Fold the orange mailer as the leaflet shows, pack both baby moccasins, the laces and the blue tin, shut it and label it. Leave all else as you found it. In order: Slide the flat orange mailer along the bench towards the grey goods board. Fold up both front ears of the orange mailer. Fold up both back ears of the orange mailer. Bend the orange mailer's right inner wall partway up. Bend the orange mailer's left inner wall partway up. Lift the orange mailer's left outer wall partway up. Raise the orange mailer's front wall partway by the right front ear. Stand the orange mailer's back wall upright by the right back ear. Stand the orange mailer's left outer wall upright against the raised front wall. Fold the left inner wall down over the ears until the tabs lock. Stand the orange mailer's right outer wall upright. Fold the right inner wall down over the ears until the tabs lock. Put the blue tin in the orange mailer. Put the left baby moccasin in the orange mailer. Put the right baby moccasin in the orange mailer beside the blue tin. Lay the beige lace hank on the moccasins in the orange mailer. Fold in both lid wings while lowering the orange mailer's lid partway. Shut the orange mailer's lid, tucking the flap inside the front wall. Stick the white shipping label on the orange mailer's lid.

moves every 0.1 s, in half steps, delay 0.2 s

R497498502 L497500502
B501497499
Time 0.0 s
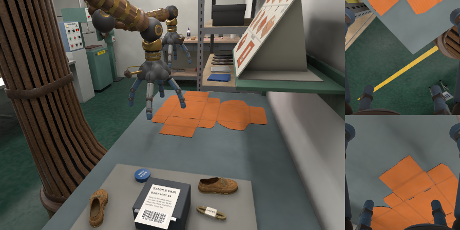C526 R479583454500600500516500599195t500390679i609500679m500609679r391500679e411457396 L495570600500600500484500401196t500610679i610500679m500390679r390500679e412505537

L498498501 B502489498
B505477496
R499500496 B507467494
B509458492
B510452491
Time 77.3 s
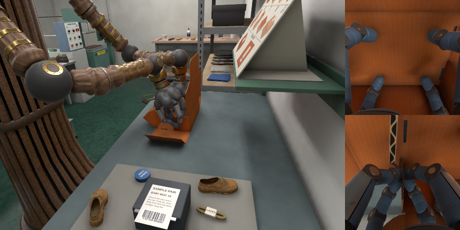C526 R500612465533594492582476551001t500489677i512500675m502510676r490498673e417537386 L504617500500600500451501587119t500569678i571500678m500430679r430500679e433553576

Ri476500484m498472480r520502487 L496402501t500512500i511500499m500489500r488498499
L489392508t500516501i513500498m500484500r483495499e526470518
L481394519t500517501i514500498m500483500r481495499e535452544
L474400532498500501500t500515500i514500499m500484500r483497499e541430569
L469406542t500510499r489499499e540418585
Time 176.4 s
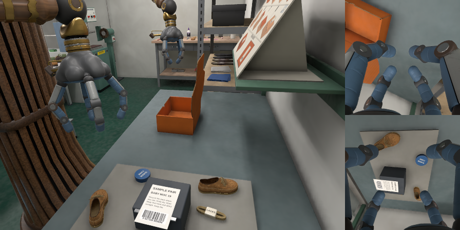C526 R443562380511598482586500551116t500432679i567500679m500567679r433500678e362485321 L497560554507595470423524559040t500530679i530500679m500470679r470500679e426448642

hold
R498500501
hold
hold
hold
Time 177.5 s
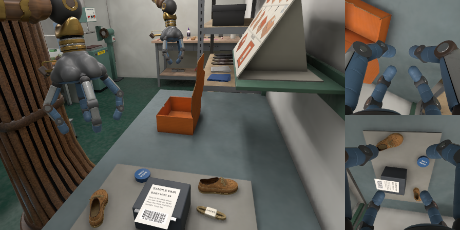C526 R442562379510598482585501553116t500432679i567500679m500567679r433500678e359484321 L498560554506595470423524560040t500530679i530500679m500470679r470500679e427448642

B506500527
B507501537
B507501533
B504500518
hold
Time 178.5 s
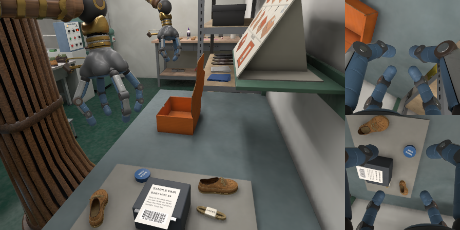C526 R455562390512598483579501561116t500432679i567500679m500567679r433500678e380484323 L493560570510595471418524551040t500530679i530500679m500470679r470500679e414448650

hold
hold
hold
R515536494506498505500t500502500i498500500m500498500r501500500 L498498494501516494500
R536574488512496509500t500507500i493500500m500493500r507500500 L501498487503530490500
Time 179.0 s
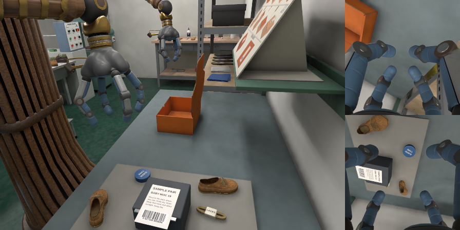C526 R456562390512598483579501561116t500432679i567500679m500567679r433500678e380484323 L493560570509595471417524551040t500530679i530500679m500470679r470500679e414448650

R542588486515496511500t500512500i488500500m500488500r512500500 L504500485503534490500
R542588486515496511500t500512500i488500500m500488500r512500500 L505498486503536490500e514508495
R541586488514494509500t500512500i488500500m500488500r512500500 L501498487503536490500e514508495
R536578488513494508500t500502500i496500500m500497500r503500500 L499498486503536488500e510512497
R521546492508498504500t500509498i486500496m500486497r514500497 L499498486503536488500e510514497
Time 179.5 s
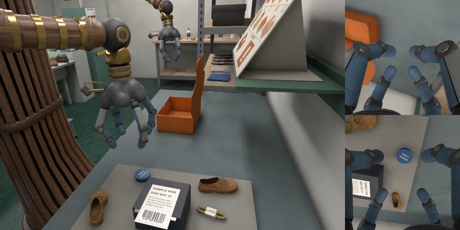C526 R466583388503600495577501564091t500445679i556500679m500556679r444500679e383494326 L495560567509595471438528573040t500530679i530500679m500470679r470500679e415451650

R505514496t500504500i496500500m500496500r503500500 L499498488503534490500e512512496
Rt500501500i500500501m501500500r500500501 L499498488503534490500e514512495
Rt500507499i490500498m500490498r510500498 L501498487502536489500e516510491
Rt500500501i501500501m500500501r500500501e504500499 L502500486502536489500
Rt500504499i494500498m500494499r506500499 L503498488503534490500
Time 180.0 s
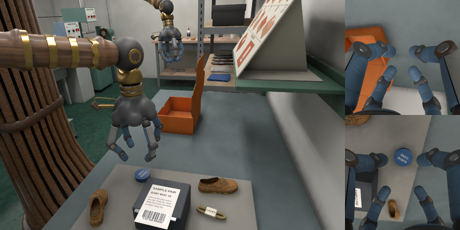C526 R470591386500600500576500565077t500452678i548500679m500548678r451500678e385499329 L495560563509595470469531590040t500530679i530500679m500470679r470500679e417453650

Rt500497501i506500502m500505502r495500502 L503496488503534490500
Ri504500501m500504501 L499500486503536490500
Rt500497501r496500501 L499498486503536488500
L501498487503534488500e516506491
L501498487503534490500e515506494
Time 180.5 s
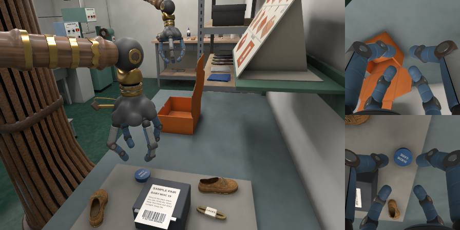C526 R470591386500600500576500565074t500453679i547500679m500546679r453500679e385499329 L496560560507595470505530595040t500530679i530500679m500470679r470500679e420455648

L501498487503536490500e515510494
L503500488502536489500e517508490
L502502486502534489500
L502496486503534490500
L501496487503532490500
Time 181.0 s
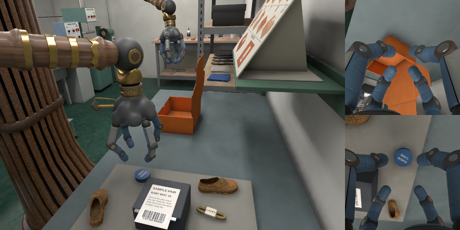C526 R470592386500600500576500565075t500452679i547500679m500547679r452500679e385499329 L497561556507595469540526588040t500530679i530500679m500470679r470500679e423457647

L500498493502520493500
L497498500500506497500
hold
L497500500
hold
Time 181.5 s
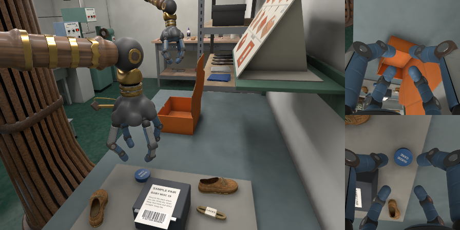C526 R470591386500600500576500565075t500452679i547500679m500547679r452500679e385499329 L498560554506595470557521579040t500530679i530500679m500470679r470500679e424458646

hold
R501500502 L498498501
L498498504
R500498503
hold
hold
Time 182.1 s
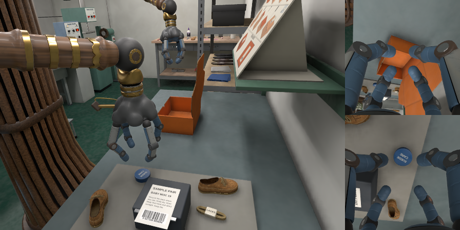C526 R470592387500600500576500565075t500452679i547500679m500547679r452500679e386499329 L498560554506595470557521579040t500530679i530500679m500470679r470500679e424459646

hold
R499542498
R499582498
R497592502e505546521
R498582501e507538520
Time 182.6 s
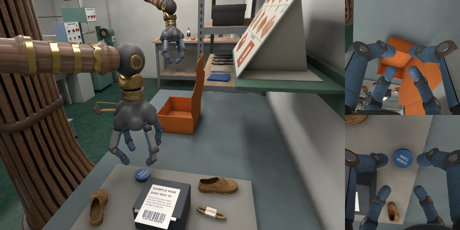C526 R470598387500600500576500565075t500452679i547500679m500547679r452500679e386501330 L497560554507595470557521579040t500530679i530500679m500470679r470500679e424459646

R498560501
R497538502
R497516500 L497498500
hold
R497500500
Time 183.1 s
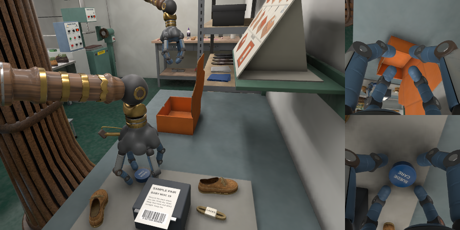C526 R470615387500600500576500565075t500452679i547500679m500547679r452500679e387511334 L498560554506595470557521579040t500530679i530500679m500470679r470500679e424458646

Rt500503500i497500500m500497500r503500500
Rt500505500i495500500m500495500r505500500
Rt500505500r505500500
Rt500505500i495500500m500495500r505500500
Rt500505500i495500500m500495500r505500500
Rt500505500i495500500m500495500r505500500
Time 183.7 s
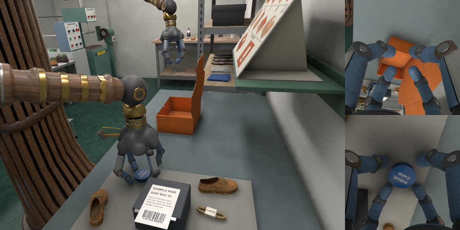C526 R470615387500600500576500565067t500457679i545500679m500544679r456500679e386511334 L498560554506595470557521579040t500530679i530500679m500470679r470500679e424459646

Rt500505500i494500500m500495500r506500500
Rt500505500i494500500m500495500r505500500
Rt500505500i494500500m500495500r506500500
Rt500505500i493500499m500495500r506500500
Rt500501500i493500499m500498500r506500500
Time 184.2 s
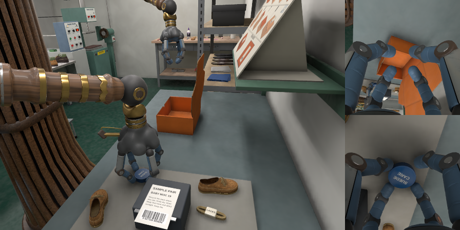C526 R470615387500600500576500565052t500465679i540500680m500536679r463500679e386511334 L498560554506595470557521579040t500530679i530500679m500470679r470500679e424459646

Ri493500499m500500499r500500499
Rt500502499i498500499m499497499r503500499
Rt500507498i493500497m499491497r508500497
Rt500510496i488500495m500486495r515500494
Rt500512495i485500494m500483493r517500493
R498498501
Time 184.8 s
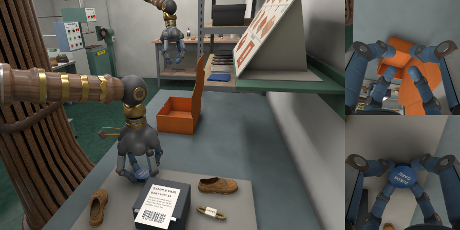C526 R470615387500600500576500565047t500468679i534500679m500534679r467500679e386511334 L498560554506595470557521579040t500530679i530500679m500470679r470500679e424459646

R498486501i486500494
R497472500
R497458500
R497448500
R500436500e506466488
R499434498e506466488
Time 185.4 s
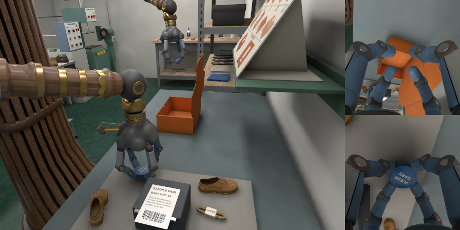C526 R470610387500600500576500565046t500468679i533500679m500533679r468500679e386509333 L498560554506595470557521579040t500530679i530500679m500470679r470500679e424458646

R499458498e504478492
R498486501
hold
hold
R502470523496502501500
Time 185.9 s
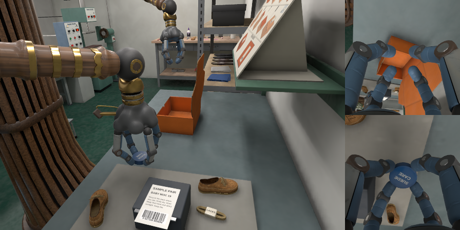C526 R470597387500600500576500565046t500468679i533500679m500533679r468500679e386502330 L498560554506595470557521579040t500530679i530500679m500470679r470500679e424459646

R508446551491504502500
R516460580484506502500
R519486597481508504500e613500556
R522498608480510503500e620508573
R523500605480510503500e617514585
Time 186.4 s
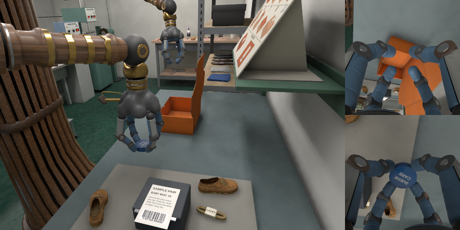C526 R472590396499600493578505563046t500468679i533500679m500533679r468500679e396500333 L497560554507595470557521580040t500530679i530500679m500470679r470500679e424458646

R521500603482508503500e610514593
R523498602484506502500e602512599
R527498601486506501500e593512603
R531500599488504501500e583510606
R532500598491504502500e573506606
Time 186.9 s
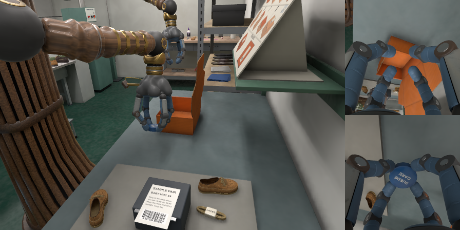C526 R479590425494597475582519554046t500468679i533500679m501533679r468500679e427503356 L498560554506595470557521579040t500530679i530500679m500470679r470500679e424458646

R534498597493504500500e563506605
R537498594494502499500e554504604
R539498593e549498603
R539500593497502500500
R536502590496502498500
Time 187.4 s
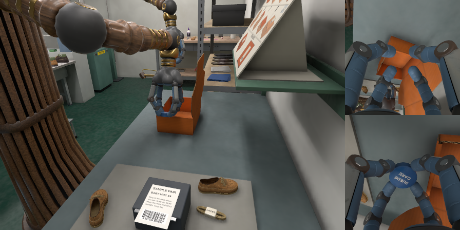C526 R490590452491594467584525548046t500468679i533500679m501533679r468500679e447505385 L498560555506595470557521579040t500530679i530500679m500470679r470500679e424458646

R529522573
R521544552499500498500
R511560525e502522553
R502568503e495524531
R497570492
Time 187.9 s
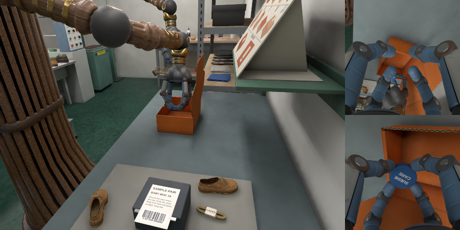C526 R499595474490593463585527546046t500468679i533500679m501533679r468500679e454507412 L498560555506595470557521579040t500530679i530500679m500470679r470500679e424458646

R495566494
R496548491
R496528491t500508496i489500495m500488495r512500495
R497510492t500503499i496500499m500496499r504500499
R496502495t500499500i501500500m500501500r499500500
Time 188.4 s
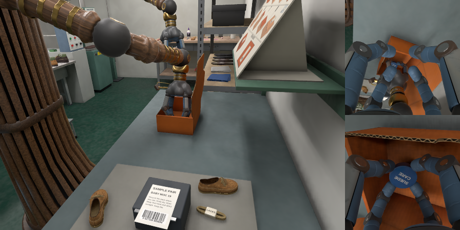C526 R499613474490593463585527546046t500468679i533500679m501533679r468500679e452514417 L498560554506595470557521579040t500530679i530500679m500470679r470500679e424458646

Rt500499500i501500500m500501500r499500500
Rt500498500i502500500m500502500r498500500
Rt500498500i502500500
Rt500496500i504500500m500504500r496500500
Ri502500500m500502500
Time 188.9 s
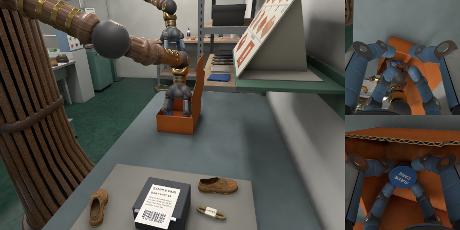C526 R499615474491593464585526546050t500466679i536500679m501536679r466500680e451515416 L498560554506595470557521579040t500530679i530500679m500470679r470500679e424458646

hold
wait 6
R498498497
hold
hold
hold
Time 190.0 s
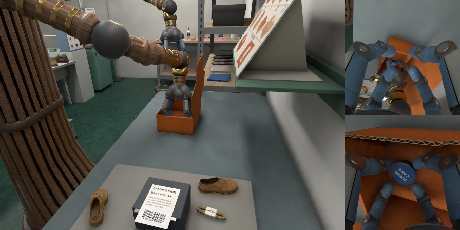C526 R499614473491593464585526546056t500462679i538500679m501538679r462500680e451515416 L498560554506595470557521579040t500530679i530500679m500470679r470500679e424458646

R499472508
R500442517e514472509
R496416515e519460499
R490406503t500498499i501500499m499501499r498500499e515460484
R478414477500504500500t500493500i507500500m499507500r493500500e506468458
R469430451502508499500t500487500i513500500m500513500r487500500e497472432
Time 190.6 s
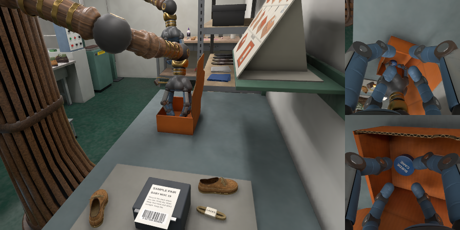C526 R499603476491593464585526546056t500462679i538500679m501538679r462500680e454510415 L498560555506595470557522579040t500530679i530500679m500470679r470500679e424458646

R462458424503510498500t500484500i517500500m500517500r484500500e492466414
R454484407503512498500t500485500i516500500m500516500r484500500e481472403
R452496401503514498500e467490400
R453498403504514499500e455504402
R453496403504516499500e449506403
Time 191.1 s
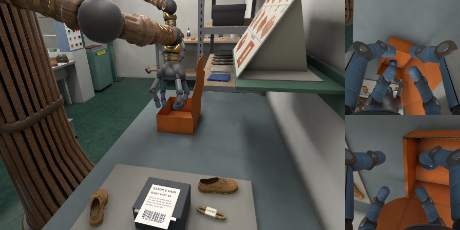C526 R491588462492594466588522541091t500444679i555500679m500555679r446500679e452501393 L498560554506595470557522579040t500530679i530500679m500470679r470500679e424458646

R453498403505516496500e443504405
R453500403504518495500e434506407
R453498403506520495500e427506410
R453500403506522495500e419504410
R453500403507526492500e413502415
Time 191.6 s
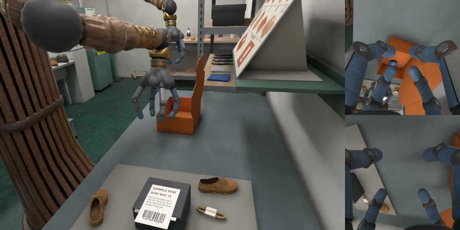C526 R478588436491596472594517528100t500440679i560500679m500560679r440500679e435501365 L498560554506595470557522579040t500530679i530500679m500470679r470500679e424458646

R456500403508528491500e404502419
R455502402508530491500
R453502403508530491500
R455502404510532490500
R455502404511532492500e378504448
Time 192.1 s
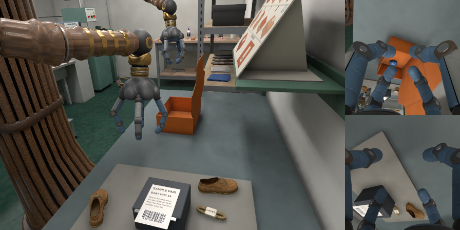C526 R466588410493598482600508505100t500440679i560500679m500560679r440500679e408502340 L498560554506595470557522579040t500530679i530500679m500470679r470500679e424458646

R456502403508530491500e379500457
R456502403508530491500e378498466
R455502404510532490500e375500475
R455502404510532490500e378502486
R455502404510530490500e382502495
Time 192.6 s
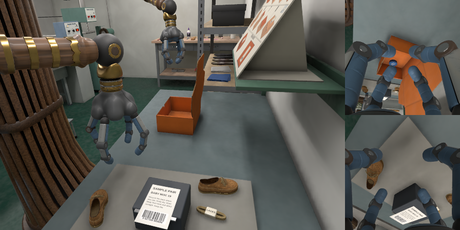C526 R454589383499600493597499476100t500440679i560500679m500560679r440500679e372504327 L498560554507595470557521579040t500530679i530500679m500470679r470500679e424459646

R455502404510530490500e387500501
R458502412507530490500
R474500447504518495500
R491498484
hold
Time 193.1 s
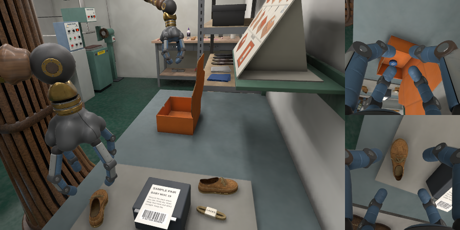C526 R442590358508600502585494448100t500440679i560500679m500560679r440500679e338504326 L497560554507595470557521579040t500530679i530500679m500470679r470500679e424459646

hold
hold
hold
R497498502
hold
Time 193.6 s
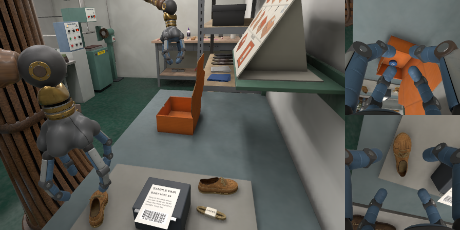C526 R441590356508600502584494446100t500440679i560500679m500560679r440500679e336504326 L498560554506595470557521579040t500530679i530500679m500470679r470500679e424459646

hold
hold
R500540507500506500500t500502499i498500499m500497499r503500499
R504582512500510500500t500506499i493500499m500492498r508500498
R504592509t500501500i498500500m500498500r502500500
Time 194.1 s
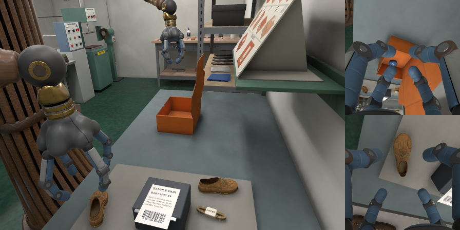C526 R441590356508600502584494446100t500440679i560500679m500560679r440500679e336504326 L498560554506595470557521579040t500530679i530500679m500470679r470500679e424459646

R504580505499502498500m500501501e513540518
R502560503i502500501m500503501r497500501e511528512
R502538503e509520508
R500516500e505510504
R498504501e506502501
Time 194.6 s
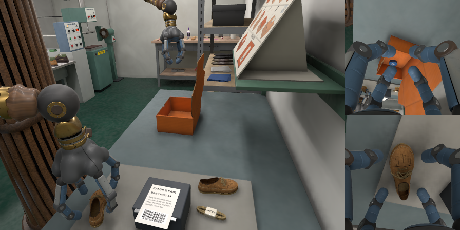C526 R443611358508600501581494442096t500442679i557500679m500557679r443500679e339516331 L498560554506595470557521579040t500530679i530500679m500470679r470500679e424459646

hold
Rt500503500i497500500m500497500r503500500
Rt500505500i495500500m500495500r505500500
Rt500505500i495500500m500495500r505500500
Rt500505500i495500500m500495500r505500500
